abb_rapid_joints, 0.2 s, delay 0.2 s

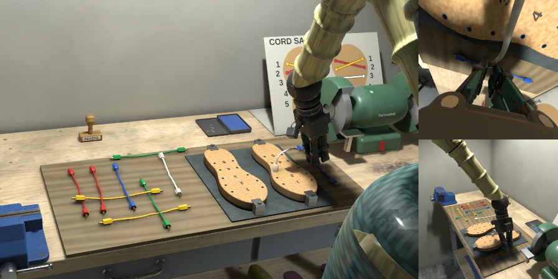R joints 137 4 -22 104 -16 -33 99, 687 -522 909, -8 -34 -94, 97 -24 0, 13. Torso joints 588. Camera -191 627 1652, 67 -58 -46, -62 -78 8
MoveAbsJ [137.4,4.2,-21.8,104.2,-16.4,-33.4,99.0], vmax, fine, tool0;
g_MoveTo 12.6;
Set_torso [587.9];

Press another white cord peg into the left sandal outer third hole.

MoveAbsJ [146.6,19.4,-17.6,103.3,-6.4,-39.0,84.7], vmax, fine, tool0;
g_MoveTo 0.2;
